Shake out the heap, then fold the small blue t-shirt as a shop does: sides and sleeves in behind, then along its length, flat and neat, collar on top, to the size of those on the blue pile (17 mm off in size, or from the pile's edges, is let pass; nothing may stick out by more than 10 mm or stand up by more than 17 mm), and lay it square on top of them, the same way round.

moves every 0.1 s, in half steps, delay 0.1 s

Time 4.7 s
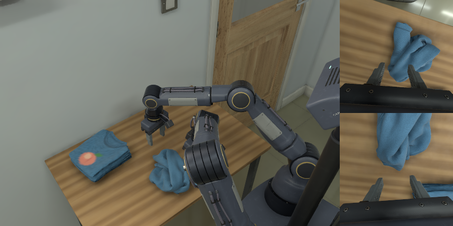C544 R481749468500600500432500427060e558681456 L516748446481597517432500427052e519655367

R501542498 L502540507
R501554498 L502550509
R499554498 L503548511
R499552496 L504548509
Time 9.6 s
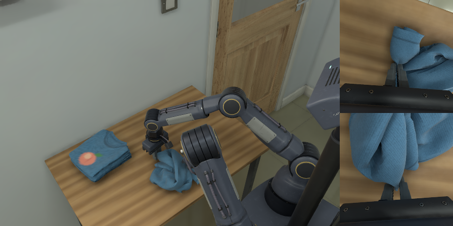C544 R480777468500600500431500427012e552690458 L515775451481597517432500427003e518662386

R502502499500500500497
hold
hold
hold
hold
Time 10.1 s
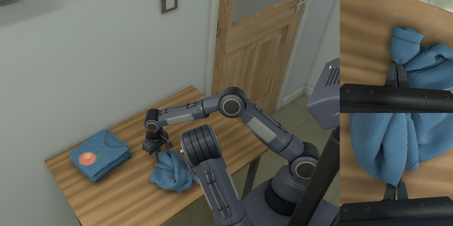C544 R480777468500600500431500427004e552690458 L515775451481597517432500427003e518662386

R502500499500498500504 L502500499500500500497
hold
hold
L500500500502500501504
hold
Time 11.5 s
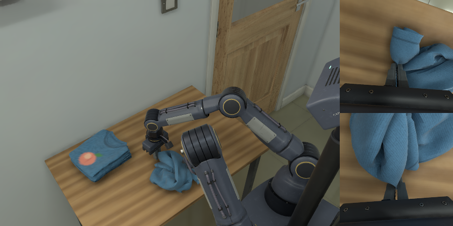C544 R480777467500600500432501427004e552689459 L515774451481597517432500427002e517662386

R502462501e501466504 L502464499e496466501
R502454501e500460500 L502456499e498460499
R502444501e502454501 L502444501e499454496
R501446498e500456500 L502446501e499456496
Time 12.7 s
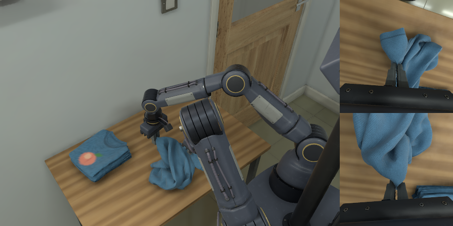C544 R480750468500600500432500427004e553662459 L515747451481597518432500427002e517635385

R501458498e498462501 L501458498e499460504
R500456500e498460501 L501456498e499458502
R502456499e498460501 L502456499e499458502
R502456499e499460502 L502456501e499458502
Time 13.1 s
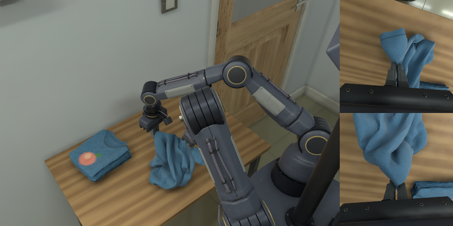C544 R480742468500600500432500427004e553656459 L515739451481597518432500427002e517628385

R502458499e498460501 L502458501e499460504
R502464499e496462501 L502464499e498460508
R502476499e496472501 L502478499e497470510
Re498490501 L501490498e498486506
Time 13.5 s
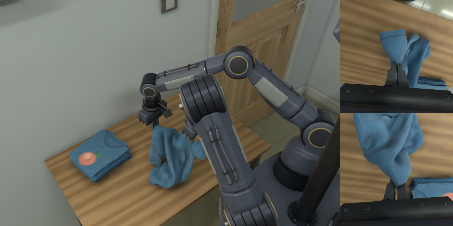C544 R480734467500600500432500427004e553647459 L515731451481597518432500427002e517619386

hold
hold
hold
hold
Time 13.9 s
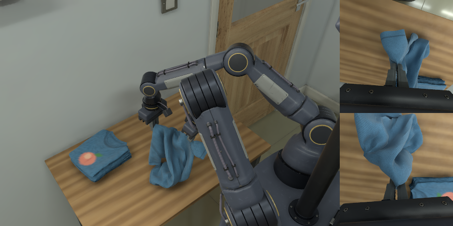C544 R480733468500600500432500427004e553645459 L515730451481597518432500427002e517618386

hold
hold
hold
hold
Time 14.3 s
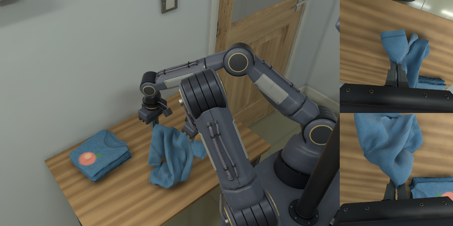C544 R480733467500600500432500427004e553645459 L515730451481597518432500427002e517618386

hold
hold
hold
hold
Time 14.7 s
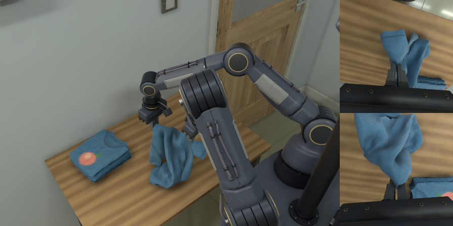C544 R480733468500600500432500427004e553645459 L515730451481597518432500427002e517618386

hold
hold
hold
hold
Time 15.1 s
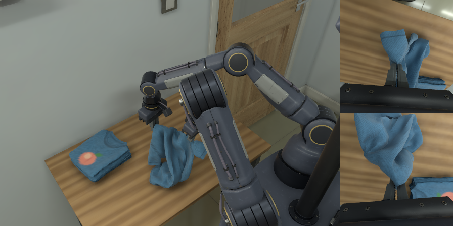C544 R480733468500600500432500427004e553645459 L515730451481597518432500427002e517618386

hold
hold
hold
hold
hold
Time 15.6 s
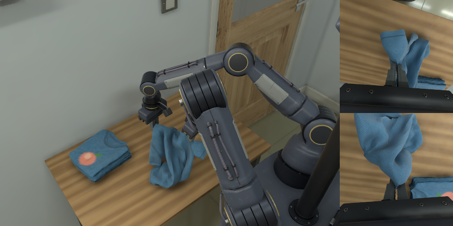C544 R480733468500600500432500427004e553645459 L515730451481597518432500427002e517618386

hold
hold
hold
hold
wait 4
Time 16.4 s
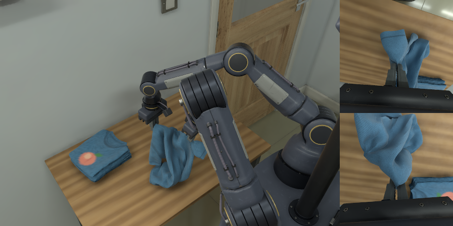C544 R480733468500600500432500427004e553645459 L515730451481597518432500427002e517618386

hold
hold
R501458496501500502500 L501460490503500503500
R500418492505500505500 L499422481507500506500
R501396488506500508500 L499400475508500508500
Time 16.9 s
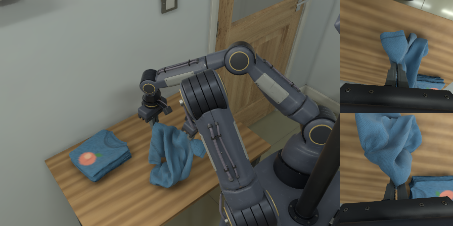C544 R480724467498600502432500427004e555640458 L515722449479596520432500427002e518614379

R503402490504500507500 L497406474508500510500
R500400494504500507500 L494406478508500510500
R500402492507500506500 L496406478508500508500
R503400490507500506500 L496404478508500508500
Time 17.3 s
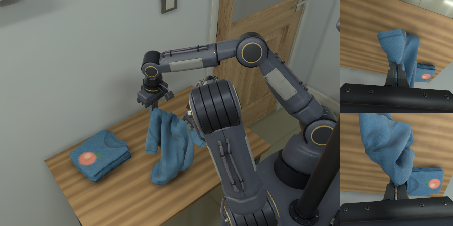C544 R480706465493600505432499427004e560634455 L514705445473593525432500427002e521609366

R503402490507502506500 L496406476508500508500
R502400492505500505500 L496404476508500510500
R502400492505500505500 L496404476508500510500
R501402490506500508500 L496404476508500508500
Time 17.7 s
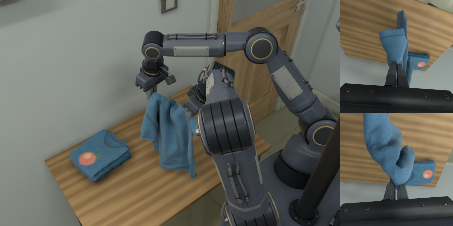C544 R480683464489599510432499427004e564626450 L512682440467589531432500427002e525607347

R501402490506500508500 L496406478508500508500
R503402490507500506500 L498406477508500508500
R502400492507500506500 L498404477508500510500
R502400492507500506500 L496404476508500510500
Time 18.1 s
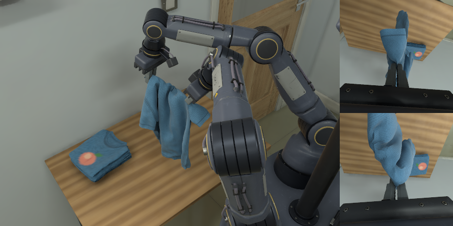C544 R479662462483598515432499427004e565625445 L511662435462585537431500427002e527608335

R502410492505500505500 L497414481506500508500
R502442494 L499444487505500505500
L502476494
R502500501502500501500
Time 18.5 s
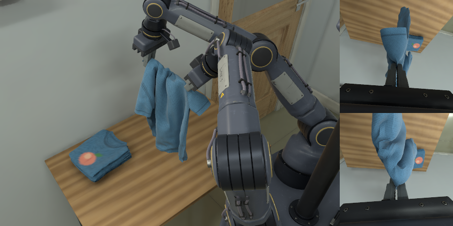C544 R479650460481597517432499427004e560627441 L510650432458582540431500427002e528608331

hold
hold
hold
hold
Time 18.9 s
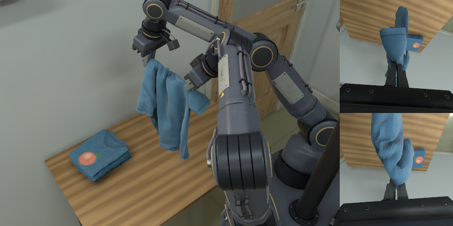C544 R479650461481597517432500427004e561627441 L511650432458582540431500427002e528608331

L504500501
R504500499
hold
hold
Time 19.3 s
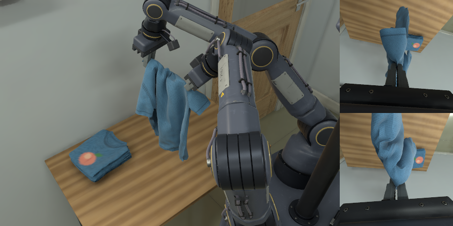C544 R479650461481597517432500427004e561627442 L511650432458582540431500427002e528608331

hold
hold
hold
hold
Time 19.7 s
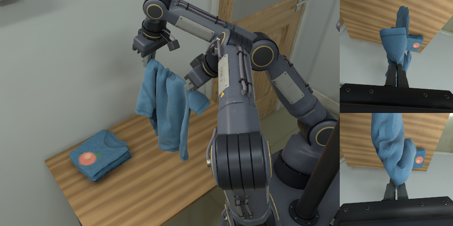C544 R479650461481597517432500427004e561627442 L511650432458582540431500427002e528608331

hold
hold
hold
hold
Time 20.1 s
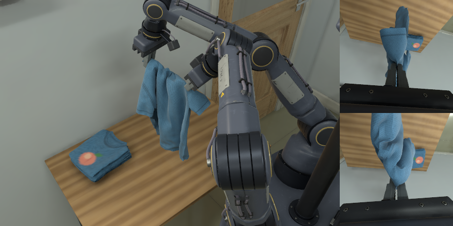C544 R479650461481597517432500427004e561627442 L511650432458582540431500427002e528608331

hold
hold
hold
hold
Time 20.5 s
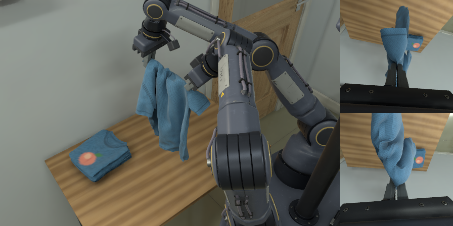C544 R479650461481597517432500427004e561627442 L511650432458582540431500427002e528608331

hold
hold
hold
hold
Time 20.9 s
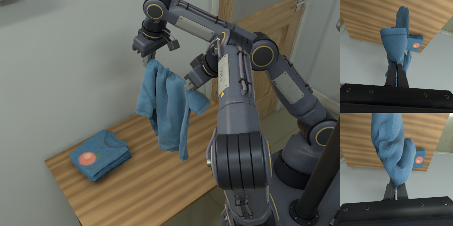C544 R479650461481597517432500427004e561627442 L511650432458582540431500427002e528608331

hold
hold
hold
hold
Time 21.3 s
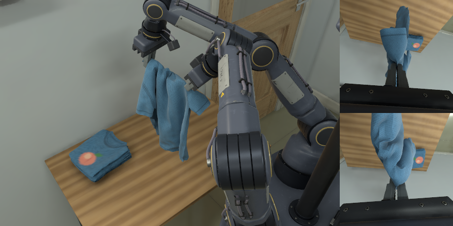C544 R479650461481597517432500427004e561627442 L511650432458582540431500427002e528608331

hold
hold
hold
hold
hold
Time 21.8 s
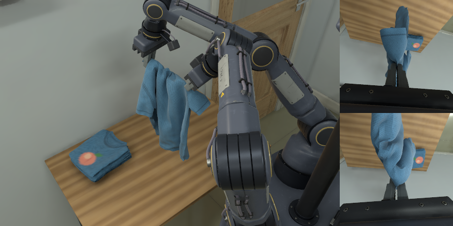C544 R479650461481597517432500427004e561627442 L511650432458582540431500427002e528608331

hold
hold
hold
hold
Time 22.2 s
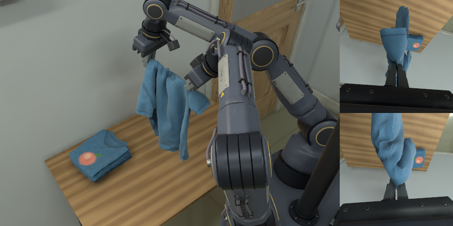C544 R479650461481597517432500427004e561627442 L511650432458582540431500427002e528608331

hold
hold
R520498512 L526498505
R537498523 L549498511
R548496528 L562498517
